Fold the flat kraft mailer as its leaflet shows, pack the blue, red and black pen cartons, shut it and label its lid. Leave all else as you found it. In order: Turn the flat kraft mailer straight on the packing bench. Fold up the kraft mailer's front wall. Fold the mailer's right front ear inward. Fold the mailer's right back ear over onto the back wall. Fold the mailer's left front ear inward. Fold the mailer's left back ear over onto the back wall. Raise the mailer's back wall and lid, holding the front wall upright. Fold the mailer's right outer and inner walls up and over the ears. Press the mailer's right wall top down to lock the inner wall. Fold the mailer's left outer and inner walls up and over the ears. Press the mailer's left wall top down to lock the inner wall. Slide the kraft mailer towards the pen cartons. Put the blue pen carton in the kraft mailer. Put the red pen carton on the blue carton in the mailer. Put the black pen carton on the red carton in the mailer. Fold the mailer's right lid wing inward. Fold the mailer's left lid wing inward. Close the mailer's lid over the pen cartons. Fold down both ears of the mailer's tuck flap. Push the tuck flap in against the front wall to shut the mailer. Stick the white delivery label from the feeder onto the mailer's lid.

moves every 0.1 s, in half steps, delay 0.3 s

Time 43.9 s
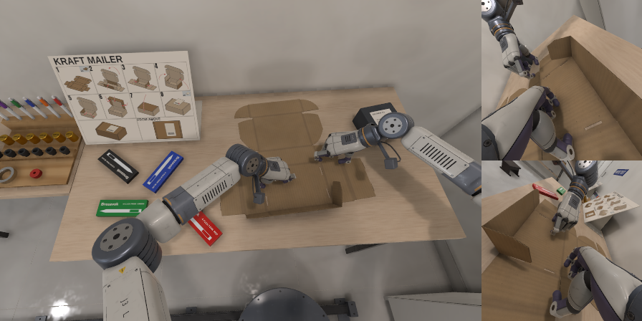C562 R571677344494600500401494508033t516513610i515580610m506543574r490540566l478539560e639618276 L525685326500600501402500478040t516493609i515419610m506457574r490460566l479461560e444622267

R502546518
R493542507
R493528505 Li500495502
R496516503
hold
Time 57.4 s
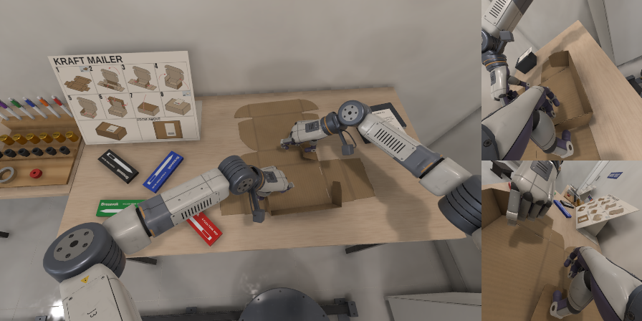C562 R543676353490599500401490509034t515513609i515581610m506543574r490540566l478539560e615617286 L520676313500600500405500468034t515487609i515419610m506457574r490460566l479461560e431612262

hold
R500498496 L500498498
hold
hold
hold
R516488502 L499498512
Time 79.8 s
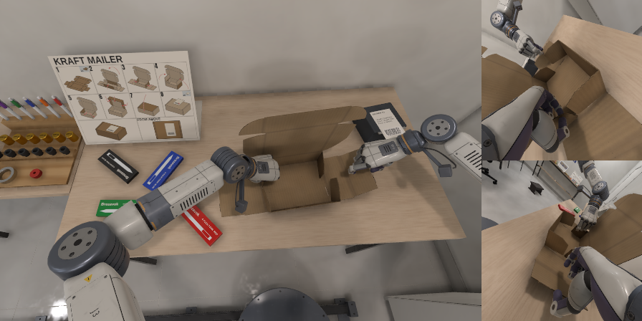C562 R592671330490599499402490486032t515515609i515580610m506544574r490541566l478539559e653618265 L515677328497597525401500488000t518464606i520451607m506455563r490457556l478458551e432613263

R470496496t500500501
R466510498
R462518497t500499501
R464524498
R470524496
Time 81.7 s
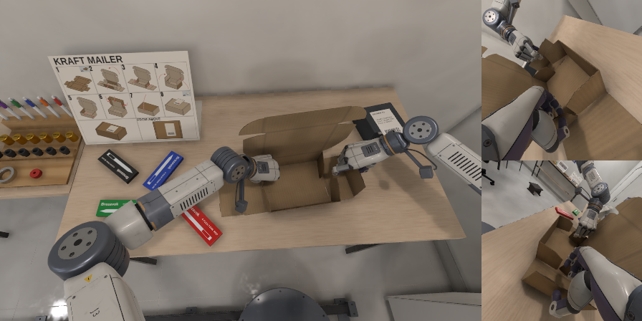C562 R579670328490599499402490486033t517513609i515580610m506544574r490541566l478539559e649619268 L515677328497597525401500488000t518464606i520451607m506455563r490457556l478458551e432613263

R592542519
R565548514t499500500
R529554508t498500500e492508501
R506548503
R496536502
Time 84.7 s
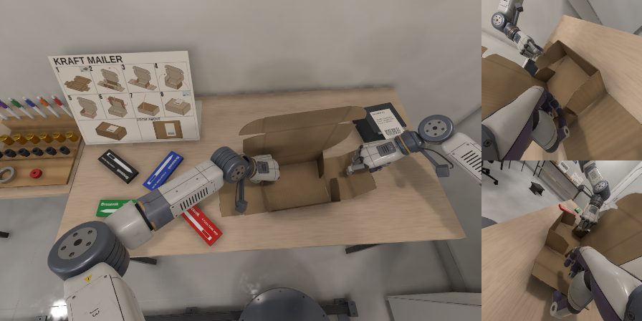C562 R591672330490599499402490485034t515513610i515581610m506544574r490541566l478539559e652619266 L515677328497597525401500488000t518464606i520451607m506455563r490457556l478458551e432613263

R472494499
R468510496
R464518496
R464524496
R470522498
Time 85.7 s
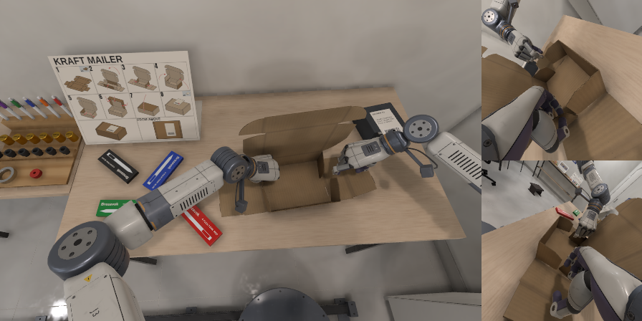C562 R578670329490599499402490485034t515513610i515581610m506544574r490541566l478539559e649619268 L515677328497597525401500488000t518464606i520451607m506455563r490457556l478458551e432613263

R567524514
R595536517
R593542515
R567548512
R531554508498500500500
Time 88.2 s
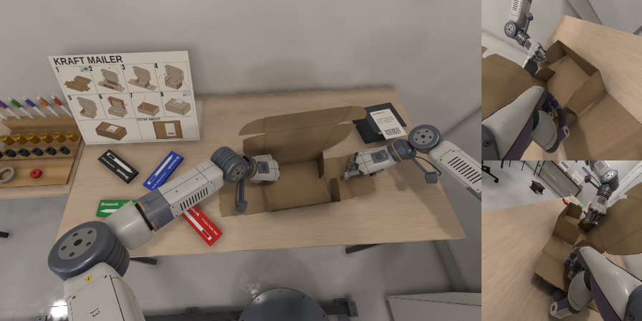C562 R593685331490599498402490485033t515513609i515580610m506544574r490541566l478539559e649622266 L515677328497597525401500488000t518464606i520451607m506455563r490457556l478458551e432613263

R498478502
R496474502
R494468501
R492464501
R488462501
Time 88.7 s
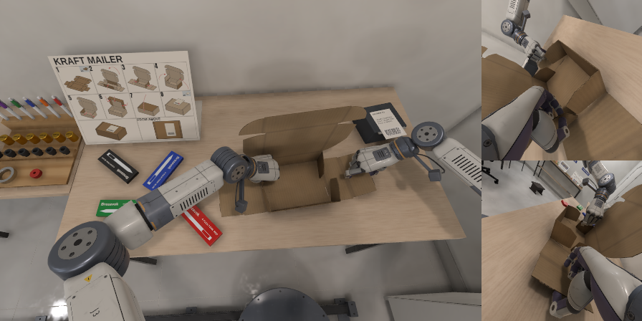C562 R593681331489599498402489485034t516513610i515580610m506544574r490541566l478539559e650621266 L515677328497597525401500488000t518464606i520451607m506455563r490457556l478458551e432613263

R486464500
R484464500
R482464500t499500500
R478468499
R476480499
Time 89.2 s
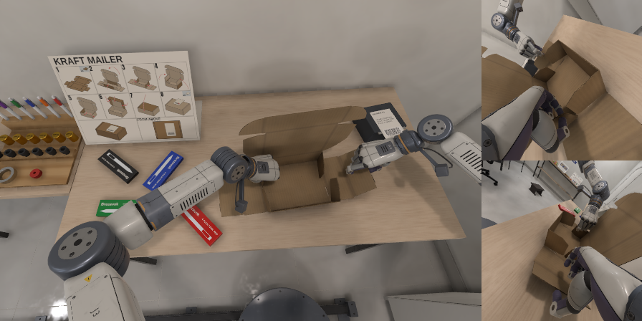C562 R591673331489599498402489485034t516513610i515580610m506544574r490541566l478539559e652619266 L515677328497597525401500488000t518464606i520451607m506455563r490457556l478458551e432613263

R474494497
R468508496
R464518496e489504507
R466524498
R472522499
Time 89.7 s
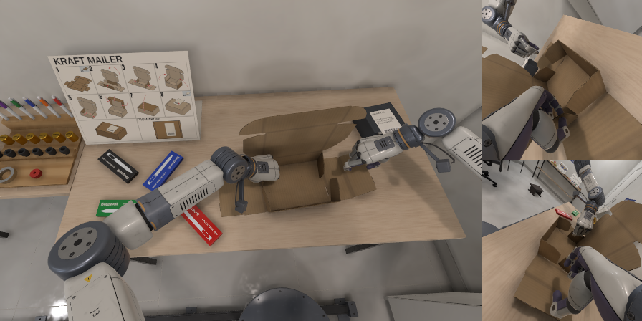C562 R585666330490599498402489485034t515513610i515580610m506544574r490541566l478539559e652617267 L515677328497597525401500488000t518464606i520451607m506455563r490457556l478458551e432613263

R482516500
R492508501
hold
hold
hold
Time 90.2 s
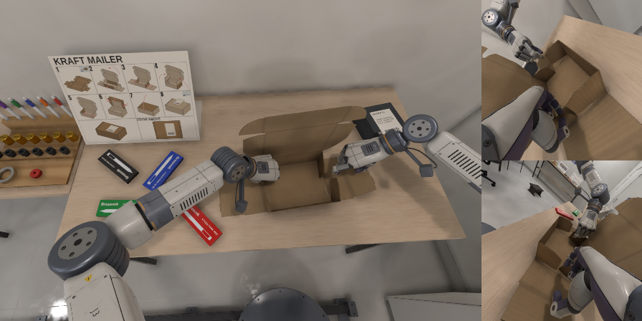C562 R578670329490599498402489485034t515513610i515580610m506544574r490541566l478539559e649619268 L515677328497597525401500488000t518464606i520451607m506455563r490457556l478458551e432613263

R535512508
R569524512
R597536518
R595542515
R567550512
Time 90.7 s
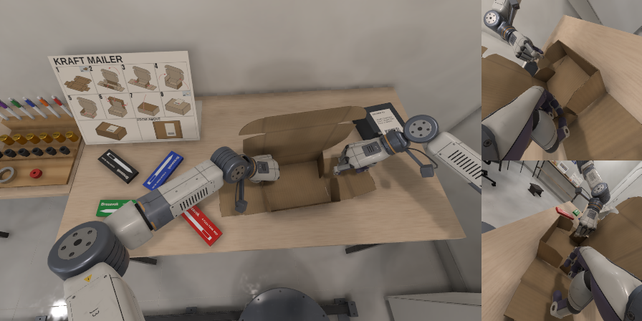C562 R582671329490599498402489485034t515513610i515580610m506544574r490541566l478539559e649619268 L515677328497597525401500488000t518464606i520451607m506455563r490457556l478458551e432613263

R532554506
R504548502
R496536502
R494520501
Ri500500501
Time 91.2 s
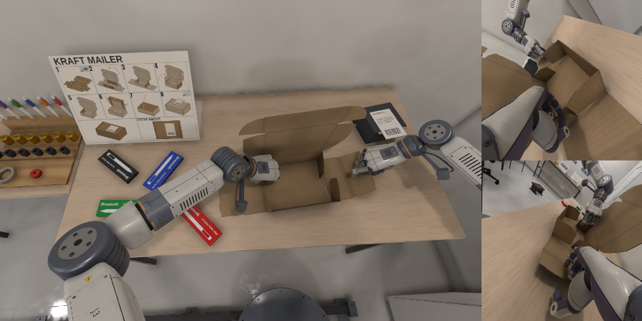C562 R598682331489599498402489485034t515513610i515580610m506544574r490541566l478539559e651621265 L515677328497597525401500488000t518464606i520451607m506455563r490457556l478458551e432613263

hold
R498506502500500500500
hold
hold
R490506499
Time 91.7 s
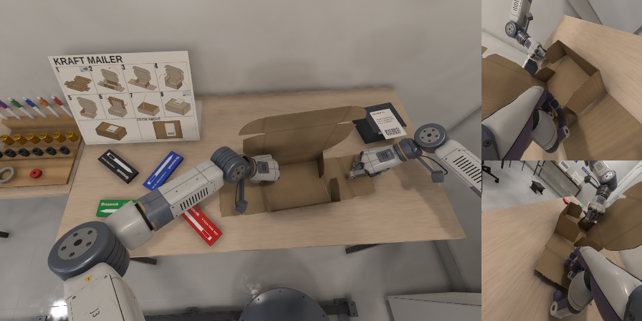C562 R597685332489599498402489485033t515513609i515580610m506544574r490541566l478539559e649622265 L515677328497597525401500488000t518464606i520451607m506455563r490457556l478458551e432613263

R482504498
R478502497i499501500
R480502498t501500500
R484502500e500496504
R486498500
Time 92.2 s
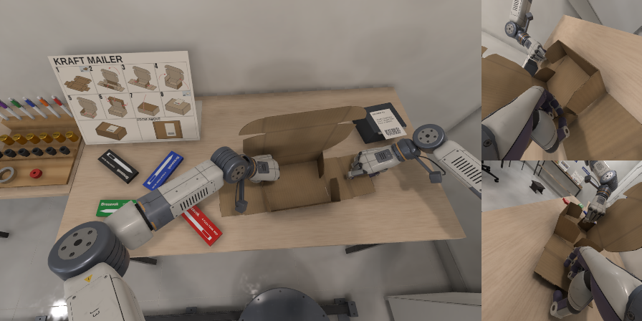C562 R595685331489599499402489485033t515513609i515580611m506544574r490541566l478539559e649623265 L515677328497597525401500488000t518464606i520451607m506455563r490457556l478458551e432613263

R490488501i500499500
R492478501
R494470501
R490468501
R486468500
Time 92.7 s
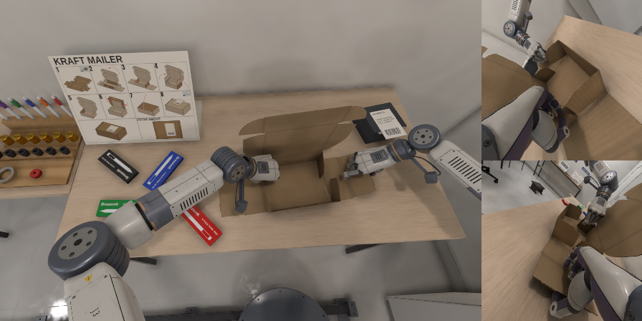C562 R592683331489599498402489485034t516513609i515581611m506544574r490541566l478539559e649622266 L515677328497597525401500488000t518464606i520451607m506455563r490457556l478458551e432613263

R480470500
R476472497
R472474497
R470476498t499500500
R470480498
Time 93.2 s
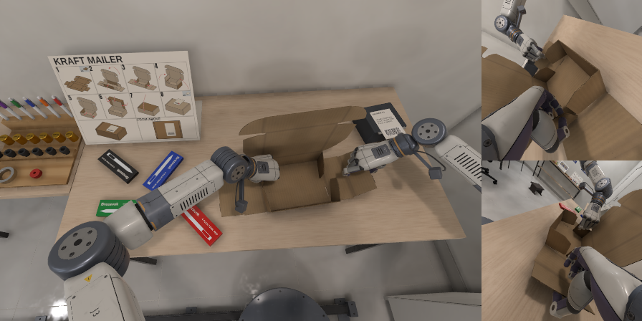C562 R589676330489599499402489485033t516513609i515580611m506544574r490541566l478539559e651620266 L515677328497597525401500488000t518464606i520451607m506455563r490457556l478458551e432613263

R470486498
R470492496
R474496499
R478500499
hold
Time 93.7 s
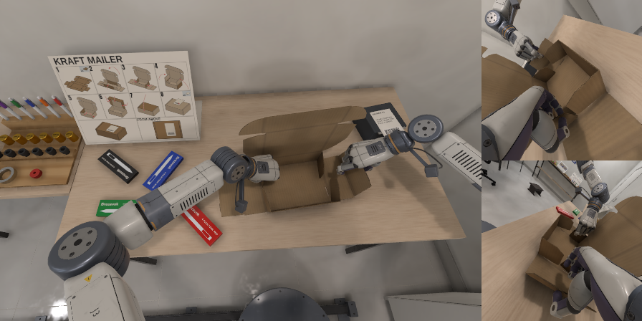C562 R582670329489599499402489485034t515513609i515580611m506544574r490541566l478539559e650619267 L515677328497597525401500488000t518464606i520451607m506455563r490457556l478458551e432613263

hold
hold
R502502502500500496500t500501500i501496497
R502502502501500492500
R504502502501500490500i501496498
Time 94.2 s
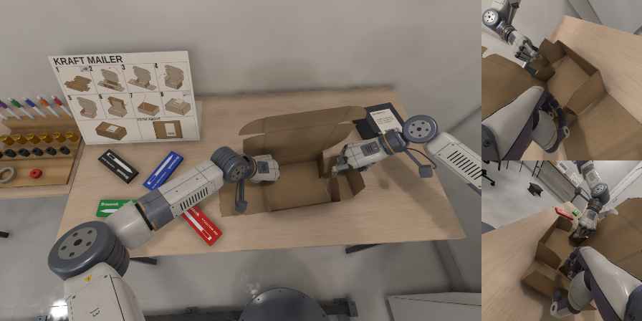C562 R578670329489599499402489485034t515513609i515580611m506544574r490541566l478539559e649620268 L515677328497597525401500488000t518464606i520451607m506455563r490457556l478458551e432613263

R504502502501500490500t501500500i500496499
R505504505501500490500t500499500i500495500
R505504505501500490500i501495500
R504504502501500492500i501495500
R504502502501500490500t500501500i501495500
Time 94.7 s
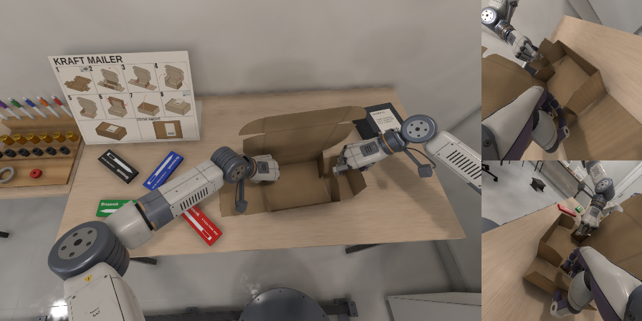C562 R579670329496600500401496485030t515513609i516574608m506544574r490541566l478539559e649619269 L515677328497597525401500488000t518464606i520451607m506455563r490457556l478458551e432613263

R504502502501500490500t500501500i500495500
R503502504501500490500i500495500
R504504502501500490500i500495500
R504504502501500490500i501495500
R504502502501500490500i501495500e501488506
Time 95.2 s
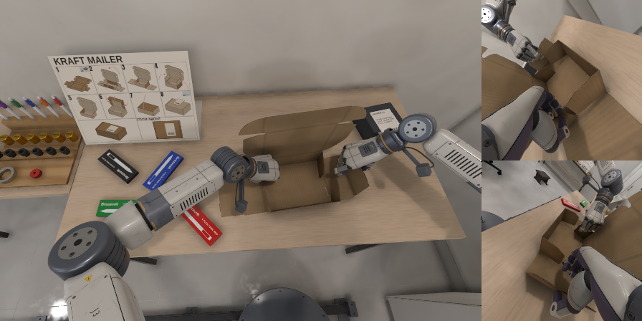C562 R581671329504600501401504485027t515513610i517566608m506544574r490541566l478539559e649617270 L515677328497597525401500488000t518464606i520451607m506455563r490457556l478458551e432613263

R506502503501500490500i501495500
R505502505501500490500i500495500
R504504502501500492500i500495500
R502502502501500494500i500495500
R498500502i501495500
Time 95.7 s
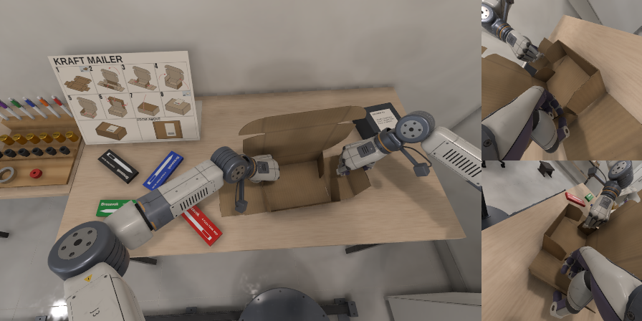C562 R583671329512599502402512485023t515513610i519559608m506544574r490541566l478539559e648615271 L515677328497597525401500488000t518464606i520451607m506455563r490457556l478458551e432613263

R484486500501500490500t500501500i500499500
R466474498502500480500t501507499i501496497m500500499r500500499l501500499
R458462497503500478500t501515497i502491493m500500497r500500497l501501498
R456462495502500482500t502522494i504485488l501500497
R456466495502500486500t502519494m500500497r500500497l501500497
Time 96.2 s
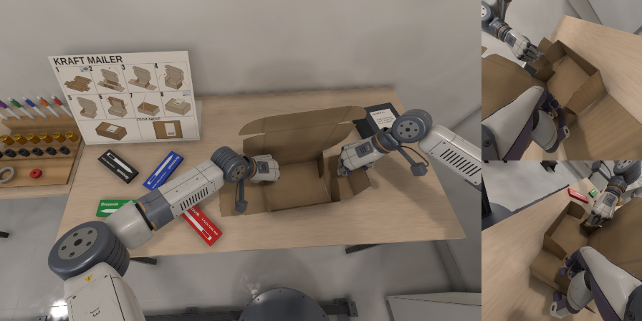C562 R581670329519598503403519486020t515514610i519554608m507543574r490541566l478539559e648614272 L515677328497597525401500488000t518464606i520451607m506455563r490457556l478458551e432613263

R450472494501500488500t502516493i502487493m500500497r500500497l501500498
R448478494501500488500t503518490i502488495m500500497l501501498
R448486494501500488500t503519489m500500497r500500497l500500498
R454494496501498490500t503519486i503487490m500500497l500500498
R462500497501500492500i504485487m500500497r500501497l500500498
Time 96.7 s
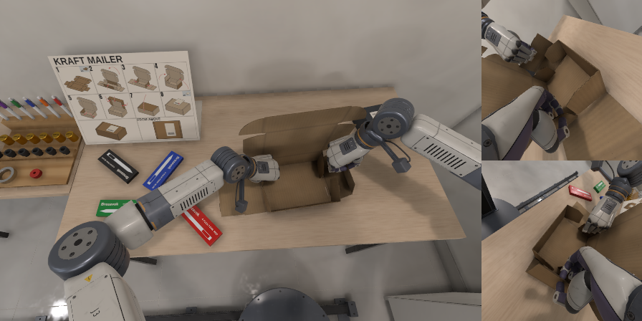C562 R571661328532594505407533486000t516530608i521544602m507544569r490540562l479539555e640610280 L515677328497597525401500488000t518464606i520451607m506455563r490457556l478458551e432613263

R478502499500500496500i504485486m500500497r500501497l500501498
hold
Rt502517486m500501498r500501498l500501499
hold
hold
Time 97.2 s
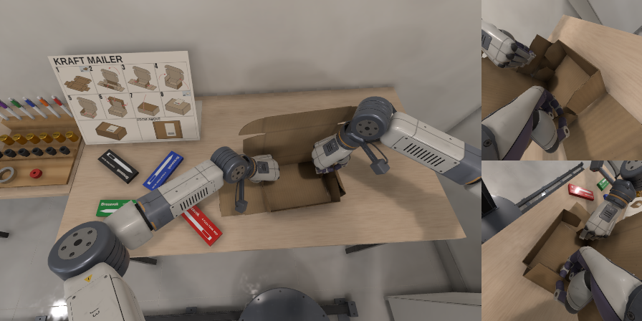C562 R563659326539592507409540487000t517532610i520545605m507544565r490541558l479540552e632609284 L515677328497597525401500488000t518464606i520451607m506455563r490457556l478458551e432613263

Rt502516489i502490493r500501499l500501499
Rt502507500i499499507m500496508r500498503l501500500
Rt499487513i497526521m498505537r500495525l503494512
Rt498468516i497550520m496540559r497519558l502499538
Rt497459511i500549511m496557552r496557561l497529555
R500502502t495469501i504531500m497551525r497565540l490562541
Rt499485498i504514498m502525504r500549510l491560516
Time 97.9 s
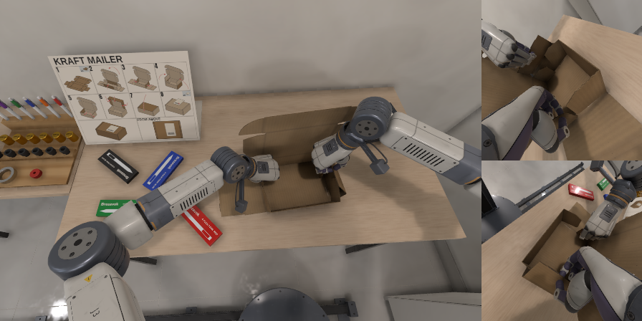C562 R563659327539592507409539487000t517532613i518549615m507540575r490538562l479539553e632609284 L515677328497597525401500488000t518464606i520451607m506455563r490457556l478458551e432613263

Rt501493498i503510497m501515499r501518499l498536497
Rr500509498l500515494
Rr500504499l500507496
Ri500501500
R506492503498500504500t500514502i500487502m500491500r500492500l500493504
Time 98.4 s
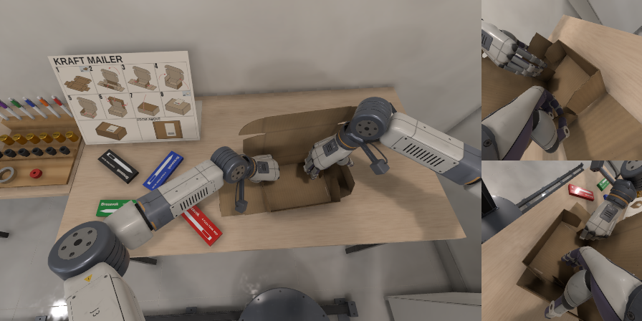C562 R563659326539592506409539486095t513490623i521601626m503598626r487601623l472594607e632609284 L515677328497597525401500488000t518464606i520451607m506455563r490457556l478458551e432613263

R527466507496500514500t500519502i500483502m500488500r500488500l500489505
R549442512495500524500m500488500r500489500l500489505e559478477
R565432514496500534500t500513500i500490499m500488500r500489500l500491503 Lt501480486i504517489
R567440512493500537500t500505500i500491500m500488500r500489500l500493501
R567466512493500539500t500506500i500496500m500489500r500489500l500497500
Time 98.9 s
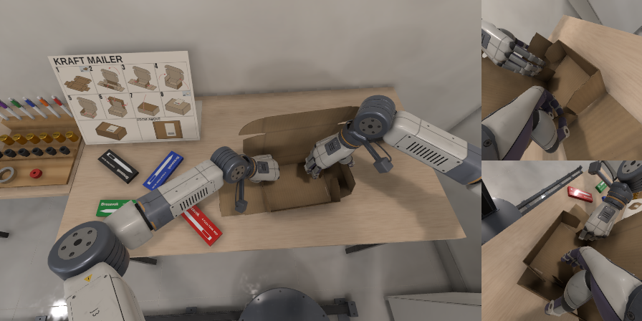C562 R564657327535593505408536486084t515498624i521595626m504599625r487599622l472596607e634609284 L515677328497597525401500488000t518464606i520451607m506455563r490457556l478458551e432613263

R565490514493500539500i500496500m500495500r500496500l500501499
R563510514493500539500t500504500m501500500r500496500l499501498
R563518514493500539500t500499500i500499500m500499500r500499500l499502498
R563520512493500539500t500505500i500497500m500497500r500498500l499500498
R555518511494500534500t500499500i500499500m500498500l500501499
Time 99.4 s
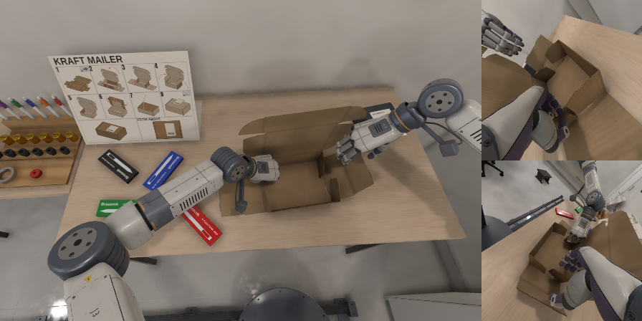C562 R579646329505600501401505485057t515511624i521583626m504583625r488584622l473583611e650607274 L515677328497597525401500488000t518464606i520451607m506455563r490457556l478458551e432613263

R533512508496500520500t500500499
Rt500498500i500501500
R498502502
hold
R500502502
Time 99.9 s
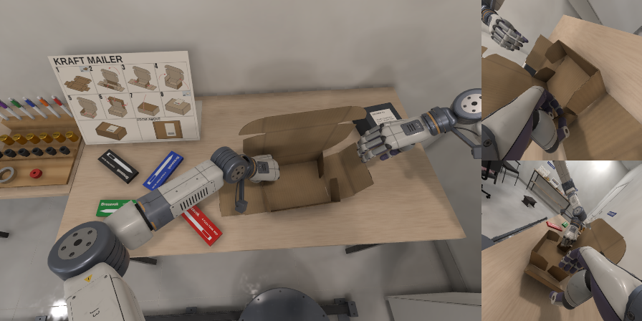C562 R591649331476597497404476485053t515513624i521580625m504581625r488582622l472584609e656613266 L515677328497597525401500488000t518464606i520451607m506455563r490457556l478458551e432613263

R521512507500500504500
R551528510499500510500
R565554512496502514500
R555578511496502516500e493524493
R520586504496500514500e482530500
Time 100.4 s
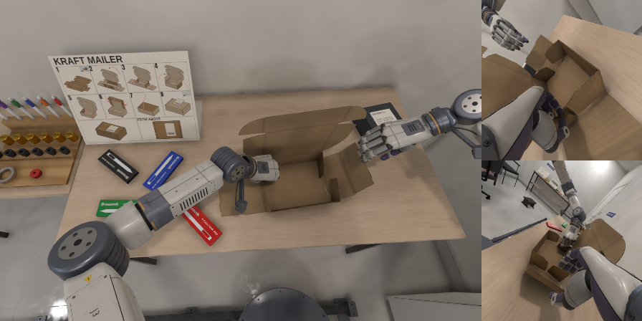C562 R592649331475597496404475485054t515512624i521581625m504581625r488582622l473584609e656613266 L515677328497597525401500488000t518464606i520451607m506455563r490457556l478458551e432613263

R480580500499500512500e476534501
R442534495
R419484490
R407456489
R401466486
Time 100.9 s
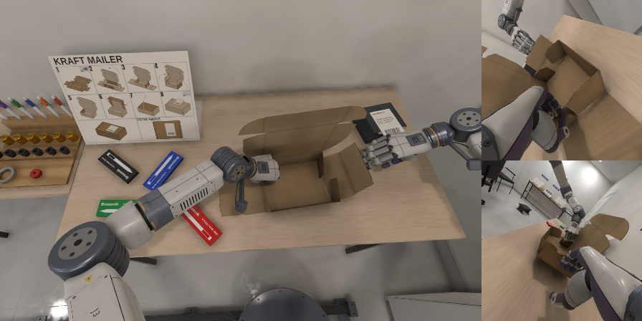C562 R601664332465593494408464486054t515512624i521581625m504581625r488582622l473584609e653619264 L515677328497597525401500488000t518464606i520451607m506455563r490457556l478458551e432613263

R413490489
R432508492
R452518494e483510506
R462522495e485508506
R470522498e487508505
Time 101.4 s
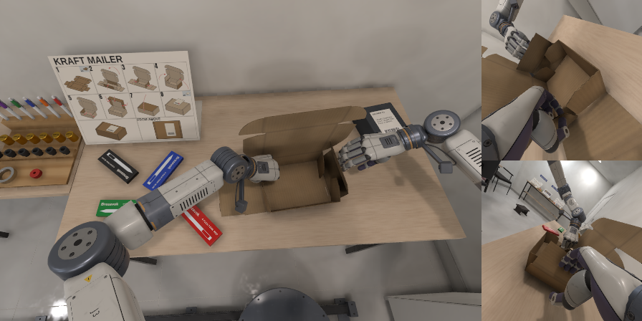C562 R579661329463593495408463486054t515512624i521581625m504581625r488582622l473584609e650622265 L515677328497597525401500488000t518464606i520451607m506455563r490457556l478458551e432613263

R474522499
R480522500
R484520500
R488520501
R488518501
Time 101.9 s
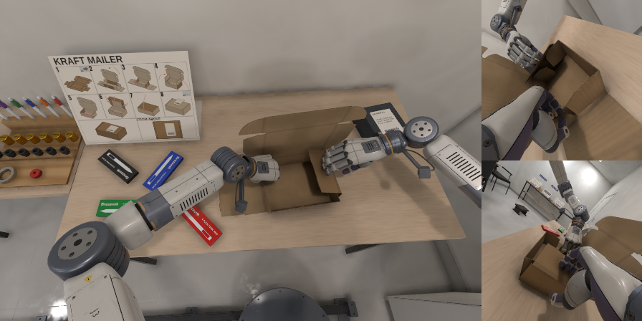C562 R569665328463593495408463486054t515512624i521582625m504581625r488582622l473584609e646624266 L515677328497597525401500488000t518464606i520451607m506455563r490457556l478458551e432613263

R486512500500500496500m500503501
R482504498501500490500
R480498498502500484500m500502502
R480496500502500482500
R482498502502500486500
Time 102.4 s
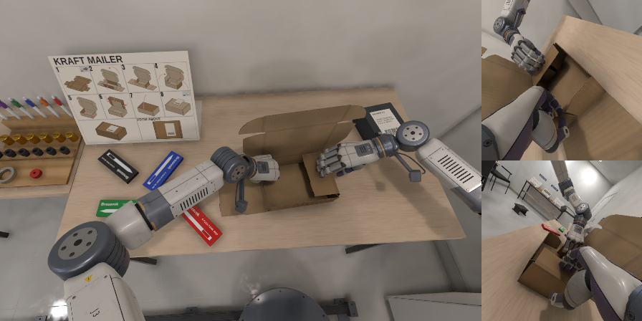C562 R566668327463593495408463487054t515512624i521581625m504580624r488582622l473584609e644626267 L515677328497597525401500488000t518464606i520451607m506455563r490457556l478458551e432613263

R486500500501498490500
R492502501m499501500
hold
hold
R500506500501500494500t500502500i500498500m500498500r500498500l500497500
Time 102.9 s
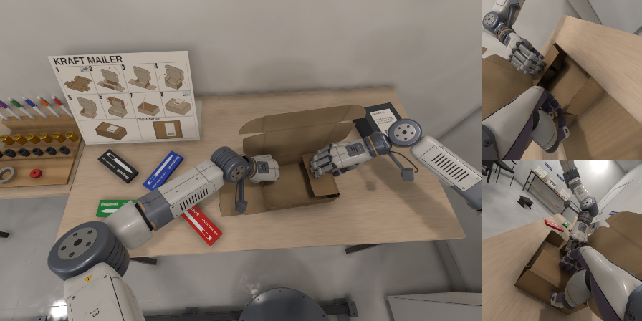C562 R562667327473596497405473486054t515512624i521581625m504582626r488582622l473584609e643624269 L515677328497597525401500488000t518464606i520451607m506455563r490457556l478458551e432613263

R502510498501502488500t500512500i500488500m500488500r500488500l500487500
R502516498502500480500 Li504517487
R504522498501500476500t500511500i500493500m501487500r500493500l500495500
R506530501501500472500t500498500i500493500m501492499r500496499l500497500
R508534501501500472500i500494499m501492498
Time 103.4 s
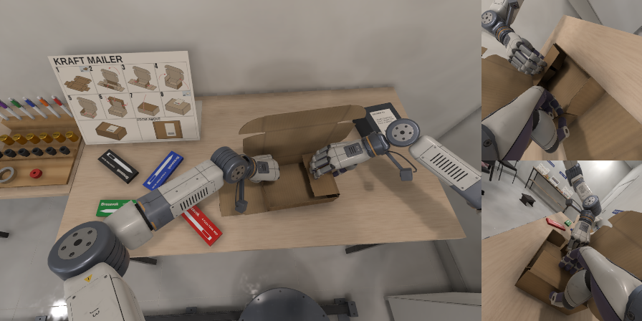C562 R562667327476597497404476485053t515513625i521580625m503582626r488581622l473582609e643623270 L515677328497597525401500488000t518464606i520451607m506455563r490457556l478458551e432613263

R503518504502500482500t501506498m500497498r500496500l500496500
R502508502t501511498i500497499m500498499l500497500
hold
R502502502500500498500i500497499m500499500r500498500
Rl500499500
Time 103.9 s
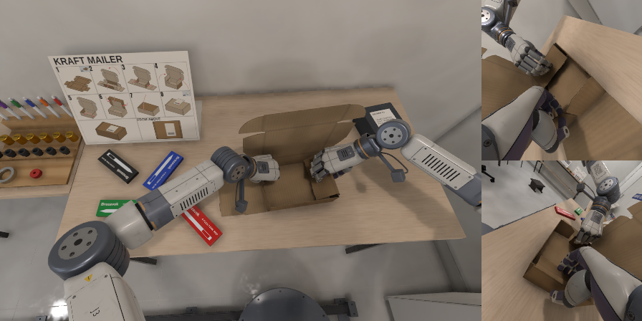C562 R563672326495600499401495485038t515517625i521570625m504572625r488569621l472571609e642621273 L515677328497597525401500488000t518464606i520451607m506455563r490457556l478458551e432613263

Ri500496500m500499500r500498499
Rt500504500m500499500r500498499
R500506502500500496500l500499500
R502514502501500488500t500505499i500496499m500498500l500498500
R502520502502500484500t500506499i499495499m500497500e493490511
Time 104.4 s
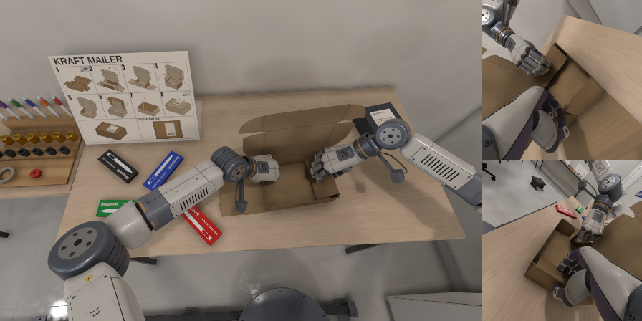C562 R564672326497600499401497485029t515525624i521569625m504571625r487567622l472568609e642620273 L515677328497597525401500488000t518464606i520451607m506455563r490457556l478458551e432613263

R502524504502500482500t500507499i499495499l500498500e490490513
R500524502502500486500t501507499m500498500
R500522502t501508498i500496499m500498499l501498500
R500516502t500505499i500497500m500498500
Rt500503499i501499500m500499500l500498500
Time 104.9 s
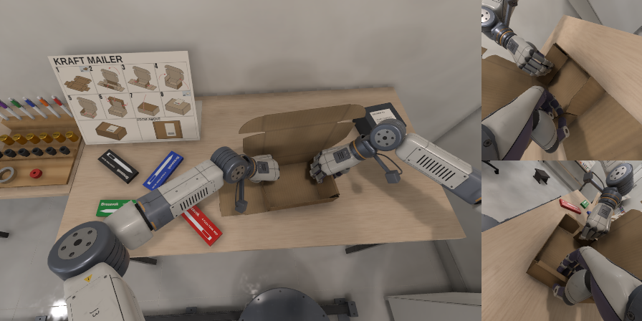C562 R564674326504600501401504485023t515528623i521565625m504568625r487566621l472566609e641619275 L515677328497597525401500488000t518464606i520451607m506455563r490457556l478458551e432613263

Rt500500501i500501501m500500501
Rt499499500r500501500
Rt499499500i500501500m500501500
Ri500499500m500499500l500498500
Rt500501500
